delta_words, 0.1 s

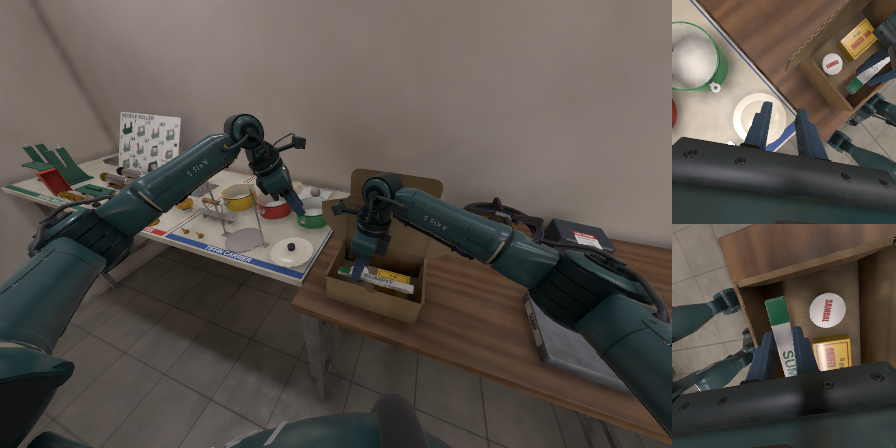R 52 405 358, -17 98 -7, 35 13 93, 21. L -94 305 482, 41 90 12, 26 1 -96, 29. Base. Head 13 37. Camera 493, 0 60 80, 100 0 0

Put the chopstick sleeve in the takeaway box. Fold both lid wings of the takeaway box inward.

R left 5 down 33 near 3 tipaway 0 close 2 L tipaway 0 B500500500
